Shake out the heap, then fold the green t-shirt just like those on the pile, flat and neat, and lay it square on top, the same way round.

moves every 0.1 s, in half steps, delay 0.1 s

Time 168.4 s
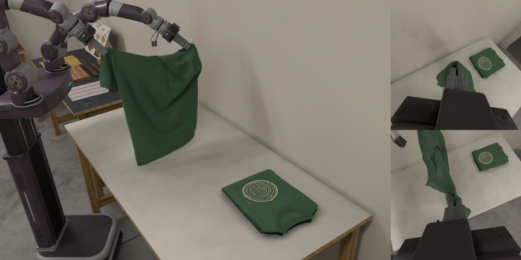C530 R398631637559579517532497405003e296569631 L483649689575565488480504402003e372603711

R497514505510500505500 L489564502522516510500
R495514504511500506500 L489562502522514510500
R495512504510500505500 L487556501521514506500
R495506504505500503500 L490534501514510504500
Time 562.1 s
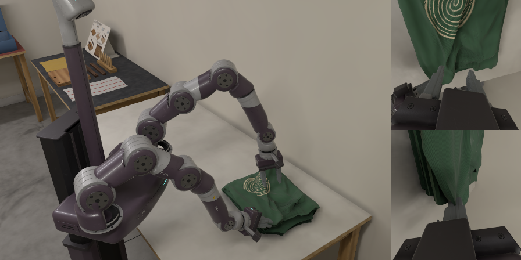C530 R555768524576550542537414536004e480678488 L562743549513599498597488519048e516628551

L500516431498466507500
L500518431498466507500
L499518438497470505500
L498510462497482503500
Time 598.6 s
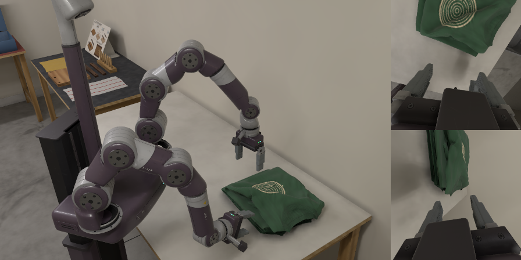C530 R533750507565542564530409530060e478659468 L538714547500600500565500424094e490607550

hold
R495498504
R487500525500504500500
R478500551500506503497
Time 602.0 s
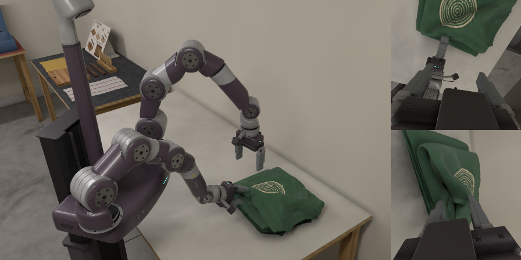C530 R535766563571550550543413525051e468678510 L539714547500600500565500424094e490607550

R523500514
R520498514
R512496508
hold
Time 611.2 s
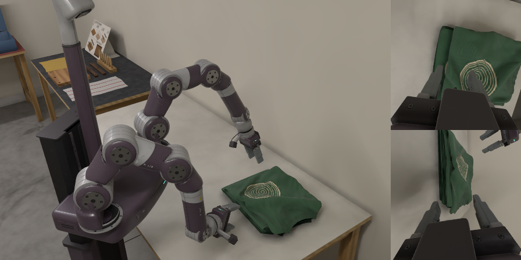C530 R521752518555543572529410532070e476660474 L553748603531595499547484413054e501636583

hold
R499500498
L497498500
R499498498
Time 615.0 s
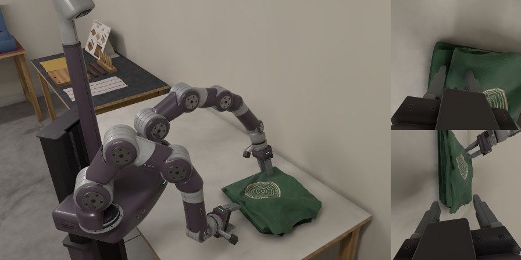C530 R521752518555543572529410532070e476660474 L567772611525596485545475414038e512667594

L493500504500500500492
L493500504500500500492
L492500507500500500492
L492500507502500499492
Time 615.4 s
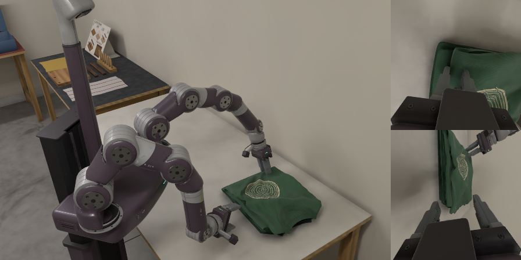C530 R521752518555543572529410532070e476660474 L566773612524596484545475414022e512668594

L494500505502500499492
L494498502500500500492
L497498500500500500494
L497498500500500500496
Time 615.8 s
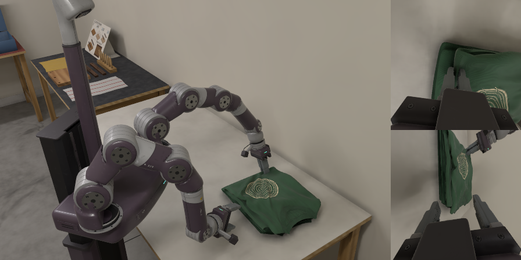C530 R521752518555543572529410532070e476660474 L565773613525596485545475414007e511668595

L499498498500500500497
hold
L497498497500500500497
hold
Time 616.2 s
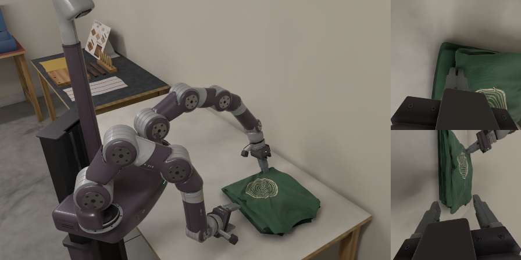C530 R521752518555543572529410532070e476660474 L565773613525596484545474414003e511668595

hold
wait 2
L494494502496502495500
L494490505491502492500
L492488507486500491500
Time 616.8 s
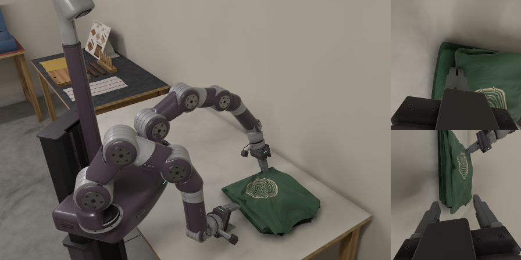C530 R521752518555543572529410532070e476660474 L565772613527595482544472415003e510668596

L491490508485500489500
L491494508487502488500
L490496506487502488500
L491498508488500489500
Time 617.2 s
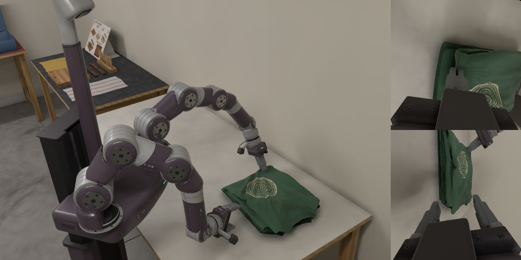C530 R521752518555543572529410532070e476660474 L564771615534590472540460418003e506670601

L491502508489500491500
L491504508491500492500
L491504505491500492500
L493500504
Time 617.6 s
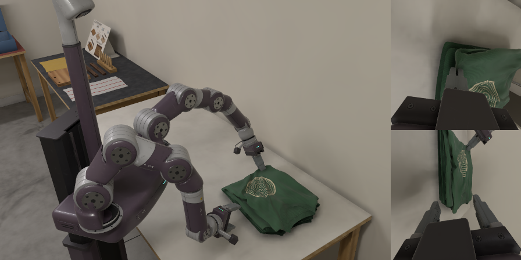C530 R521752518555543572529410532070e476660474 L562772617539585465537451421003e503675604

hold
hold
hold
hold
hold
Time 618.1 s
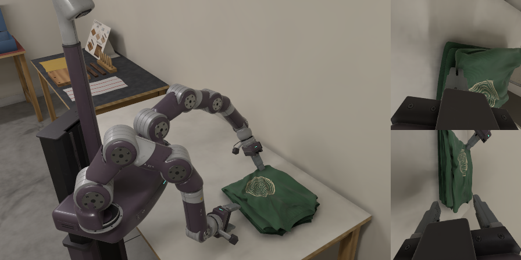C530 R521752518555543572529410532070e476660474 L562772617540584464537449422003e503675604

hold
hold
L497498500500500500510
L497498500500500500508
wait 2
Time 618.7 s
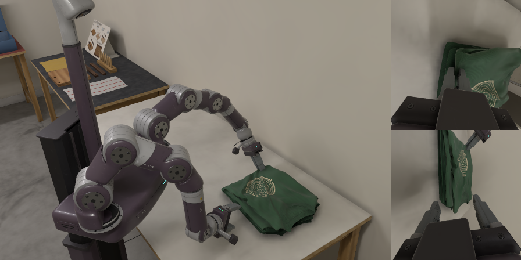C530 R521752518555543572529410532070e476660474 L562772618540584464537449422011e503675604

L497498497500500500511
hold
hold
L497498500
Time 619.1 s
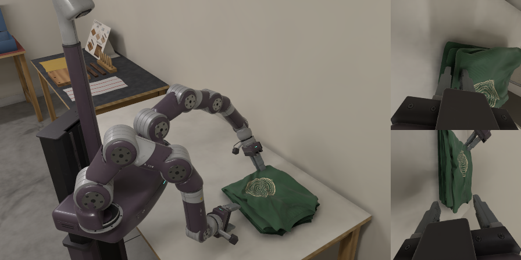C530 R521752518555543572529410532070e476660474 L562773617540584464537449422022e503675604

hold
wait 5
L487476506500500500503
L478456514500500500508
L473446508501500502500
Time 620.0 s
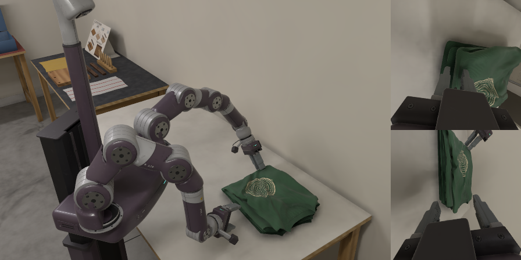C530 R521752518555543572529410532070e476660474 L560768619540584464537449422030e501671605

L472446495504500505505
L474446485504500507500
L472448480505500509505
L469452477506502510500
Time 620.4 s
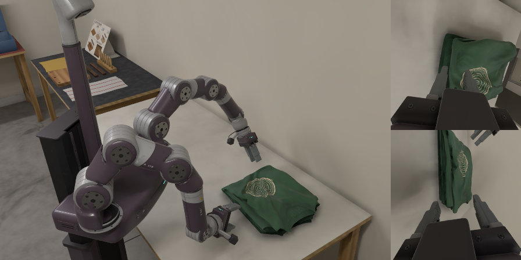C530 R521752518555543572529410532070e476660474 L553756616536588468540454420040e499656603

L466454474505502512505
L464458471504500510500
L462462469504500510505
L458470465505500512500
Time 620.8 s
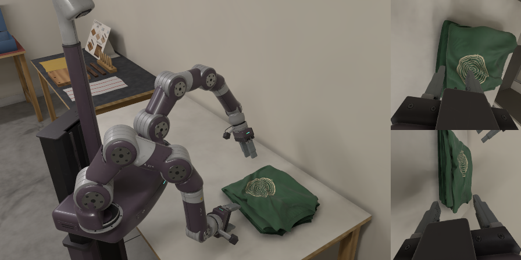C530 R521752518555543572529410532070e476660474 L547749611530591470543459419050e497644598

L456478462505500512500
L456486459505502509500
L455490457504502507503
L456492456502500506500
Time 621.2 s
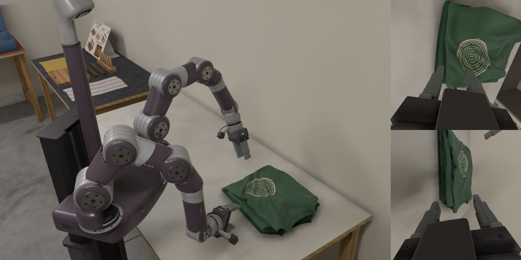C530 R521752518555543572529410532070e476660474 L536746602523594474545466417053e494635592

L458494455502500506500
L459496453502502506500
L459496453502502506503
L461498452502500506500
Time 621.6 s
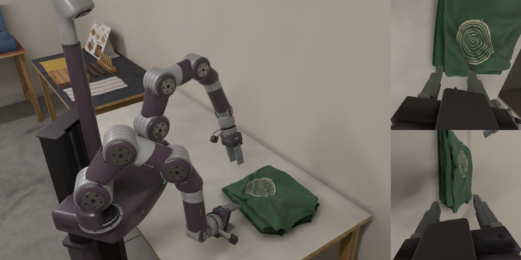C530 R521752518555543572529410532070e476660474 L529745593520595476546469417056e491630586

L462498456501500504500
L476498473
L491498489
Le508494503
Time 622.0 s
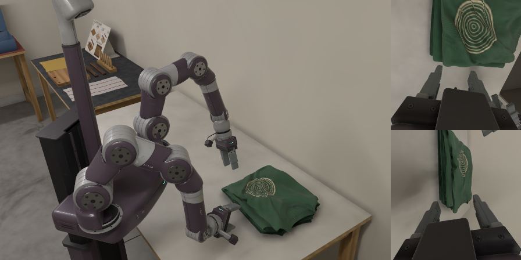C530 R521752518555543572529410532070e476660474 L524745587519595477546471416056e489628583

L497498500
hold
L499500498
L500520500501500502500
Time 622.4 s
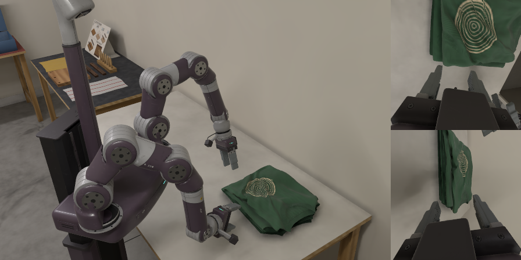C530 R521752518555543572529410532070e476660474 L524745587518595476546471416056e490628583

L501540502500500503500
L501550502
L501550502498500501497
L501550502498500504497
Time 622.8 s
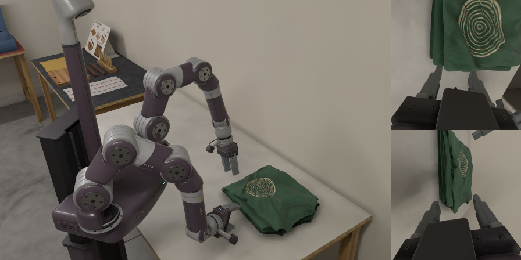C530 R521752518555543571529410532070e476660474 L525756588516596476547471417053e494637586

L501546502
L500536500
L500524497
L500520497
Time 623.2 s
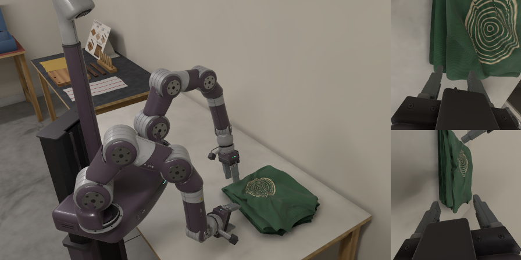C530 R521752518555543572529410532070e476660474 L526765588515596475547471417053e497645588

L499520496
L499520496
L500520497
L500520497
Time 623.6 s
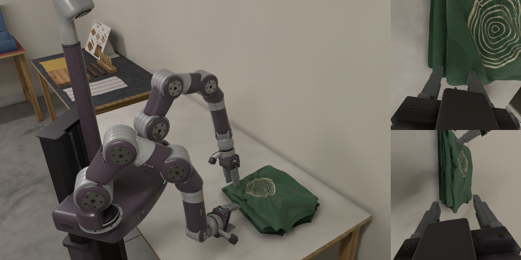C530 R521752518555543572529410532070e476660474 L526770587515596475547471417053e498649588

L499518498
L497510497
hold
hold
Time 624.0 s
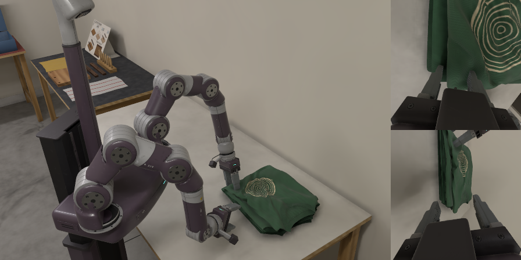C530 R521752518555543572529410532070e476660474 L527772587515596475547471417053e499652588

hold
hold
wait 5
L497500503500500500492
L494500505
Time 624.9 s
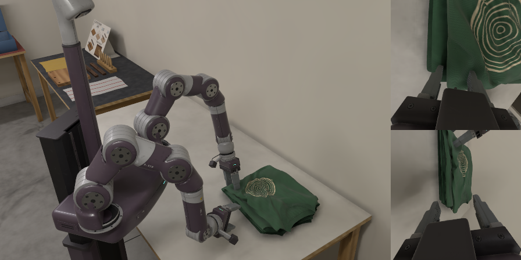C530 R521752518555543572529410532070e476660474 L527772587515596475547471417045e499652588

L492500507500500500492
L492500507
L494500505500500500492
L494500505
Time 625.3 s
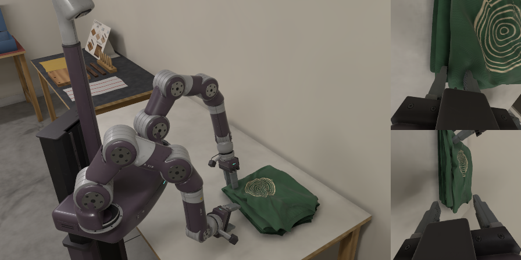C530 R521752518555543572529410532070e476660474 L526773589515596475547471417029e498652590

L492500507500500500492
L492500507
L494500505500500500492
L494500505
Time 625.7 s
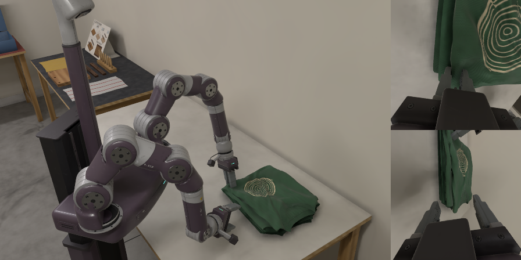C530 R521752518555543572529410532070e476660474 L525773591515596475548471417014e498653591

L494500502500500500495
hold
L497498500502500499497
hold
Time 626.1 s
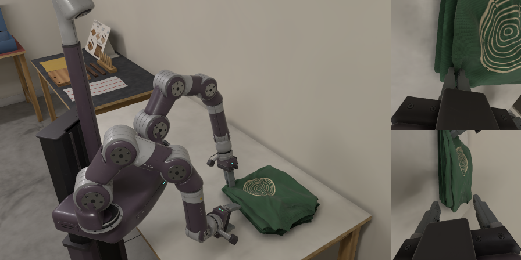C530 R521752518555543572529410532070e476660474 L524773591515596475547471417007e497653591

L497500500501500502497
hold
hold
hold
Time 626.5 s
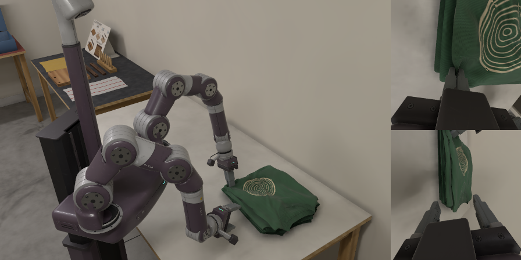C530 R521752518555543572529410532070e476660474 L524773591515596475548471417006e498653591

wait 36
L496496501497500497500
L496490501492500494500
L493488501491500492500
L491488502489500494500
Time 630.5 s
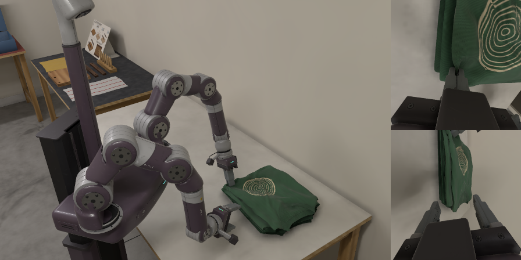C530 R521752518555543572529410532070e476660474 L524772591518594470546465418005e495653593

L491492502486500493500
L491496502485502492500
L491498502486500491500
L491500505488500489500
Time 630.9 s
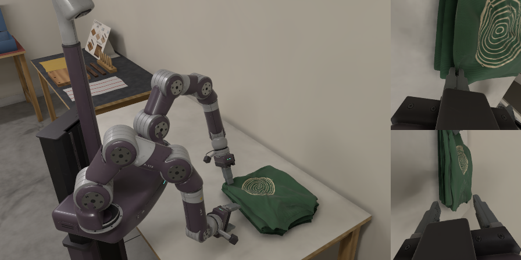C530 R521752518555543572529410532070e476660474 L523771592522590462544456422005e492655597

L491502505488500492500
L491504505490500495500
L491504505493500495500
L491504505493500495500
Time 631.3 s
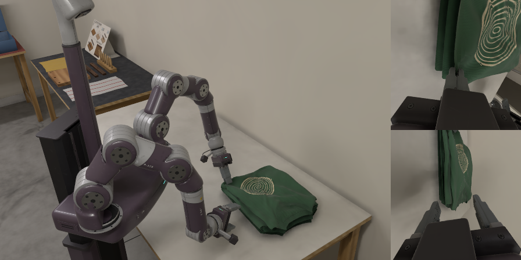C530 R521752518555543572529410532070e476660474 L521772593527585455541447426005e489659601

L494502502495500497500
hold
hold
hold
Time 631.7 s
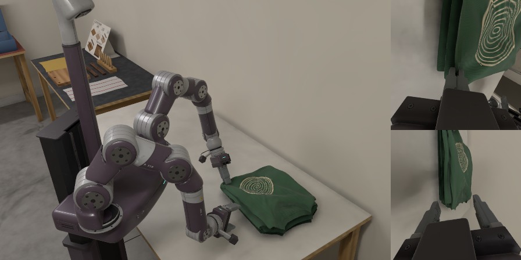C530 R521752518555543572529410532070e476660474 L521772594529583452540444428005e488660602

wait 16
L499500498500500500510
L499500498500500500517
L500500497
L500500497
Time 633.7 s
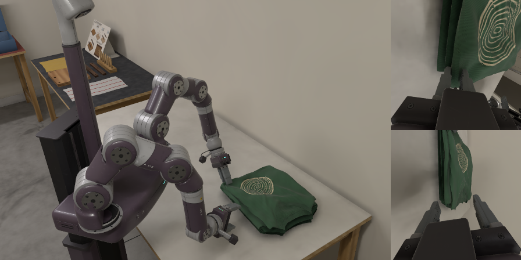C530 R521752518555543572529410532070e476660474 L521773594528583452540444428022e488661602

L499500496
hold
hold
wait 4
L488472513500500500503
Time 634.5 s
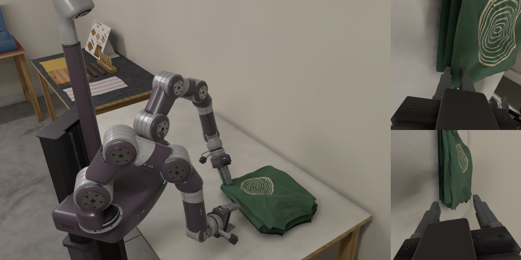C530 R521752518555543572529410532070e476660474 L521773593528583452540444428022e489661602

L481448524503500500513
L483436514508500503500
L490432498512500508511
L500432484516500510500
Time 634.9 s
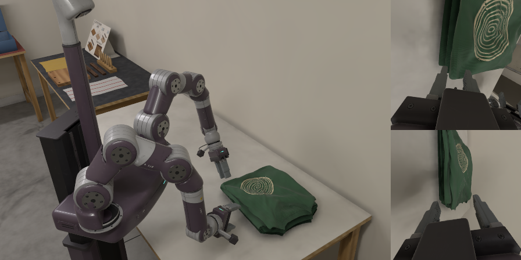C530 R521752518555543572529410532070e476660474 L518763597527585456542448425046e486648600

L506434476518500511509
L508438469518500511500
L508438467518500511509
L508438467516502510500
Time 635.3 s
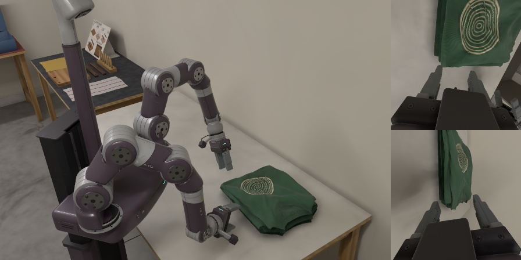C530 R521752518555543572529410532070e476660474 L520749591520593468546462420064e486631587

L509440465515502511509
L509440465515500511500
L511440464515500508507
L510442462512500508500
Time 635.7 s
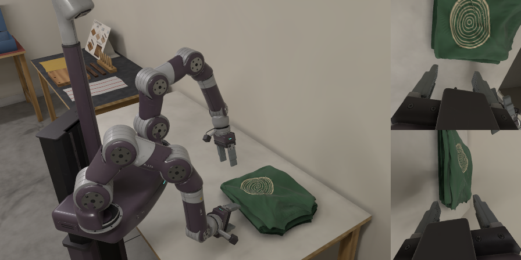C530 R521752518555543572529410532070e476660474 L522736584513597480548476416080e486618575

L508442461511500509507
L511442461511500509500
L513444460512502508507
L514444458512502508500
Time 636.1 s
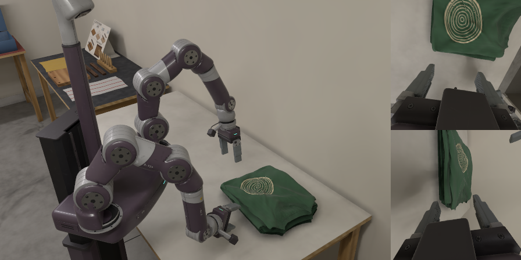C530 R521752518555543572529410532070e476660474 L525724576507599490549487414094e483609565

L511450458509500508500
L506468473507498505500
hold
hold
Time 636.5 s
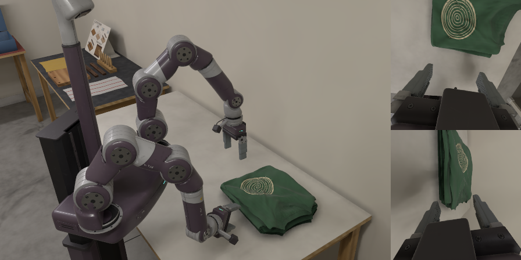C530 R521752518555543572529410532070e476660474 L527715569503600497550496413094e481605560

hold
hold
hold
L497498497
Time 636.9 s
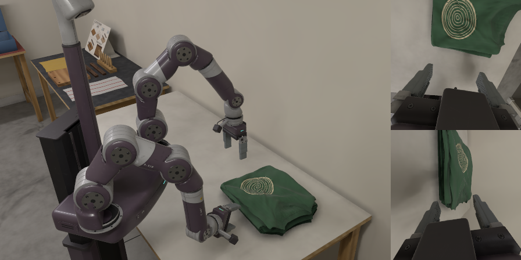C530 R521752518555543572529410532070e476660474 L527715569503600497550496413094e481606560

hold
hold
hold
L505496475
L515492450501500502500
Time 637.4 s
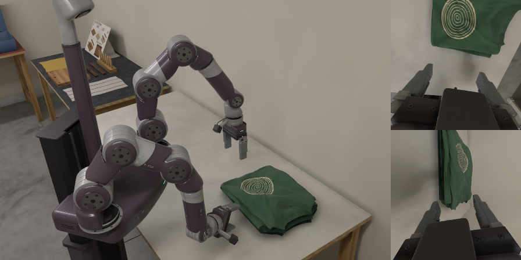C530 R521752518555543571529410532070e476660474 L528715567503600496550495413094e482606559

L520490440
L522490441501498502500
L521492442
L521492442501498502500
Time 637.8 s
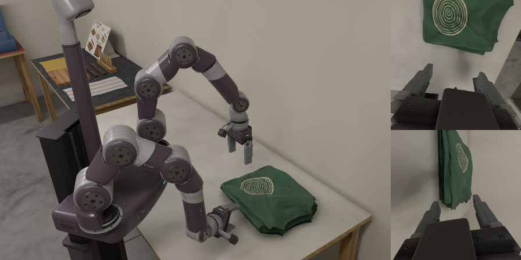C530 R521752518555543572529410532070e476660474 L533714556501600498551498414094e485606554

L518490442
L520490440
L521490442500498500500
L519492446501498502500
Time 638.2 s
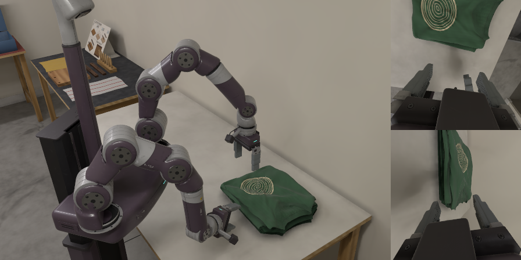C530 R521752518555543571529410532070e476660474 L537712543501600499551499414094e488607548

L512494465
L502496487
hold
hold
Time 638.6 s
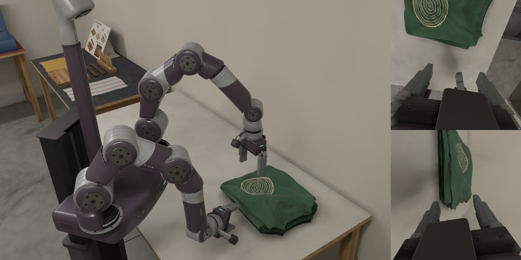C530 R521752518555543572529410532070e476660474 L540711537500600500552500415094e489608546

hold
hold
R489486478498502501506 L477494501
R480472459496506501512 L456490507
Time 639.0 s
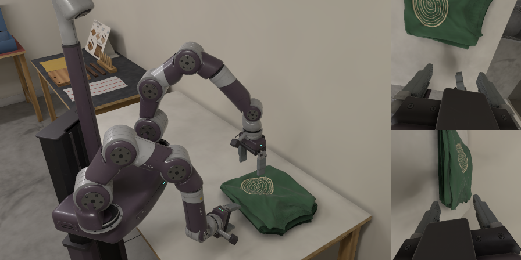C530 R521752518555543571529410532070e476658473 L539711538500600499552500415094e487607546

R476466452496508501500 L447486509
R476468452496508501506 L446486508
R478470453496508501500 L448486508
R478470453494508502506 L451488508
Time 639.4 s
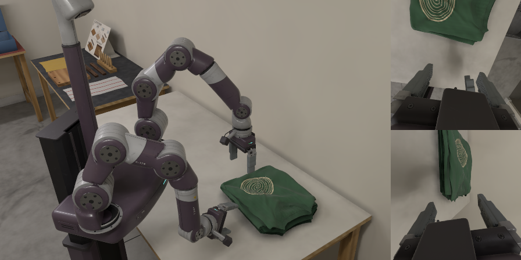C530 R516745507559546566532411534088e472649467 L528709540500600499552499415094e478603548

R479468452495508504500 L451488508501498502500
R479470455497506503500e469464474 L453488507
R485482473496504501500e476478484 L469492504
Re492492497
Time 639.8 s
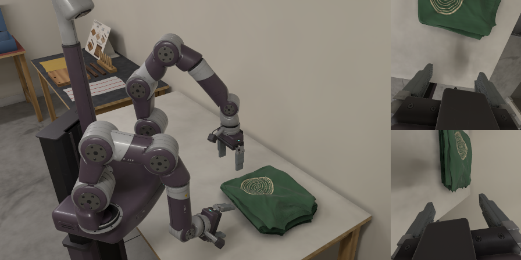C530 R513739498561549562535413535094e467642462 L519707541500600500553500415094e470600549

R500498500500500500500 L498498501
hold
hold
hold
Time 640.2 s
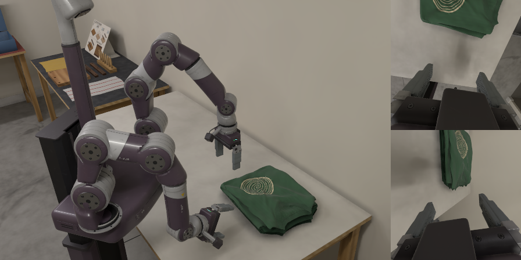C530 R513739498561550561535413535094e467642462 L518707542500600500553500415094e471600549

hold
hold
R497500500
hold
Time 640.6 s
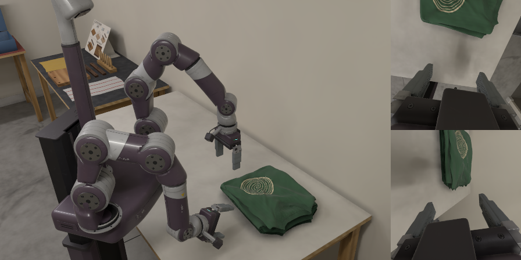C530 R512739498561550561535413535094e467642462 L518707541500600500553500415094e471600549

hold
hold
hold
hold
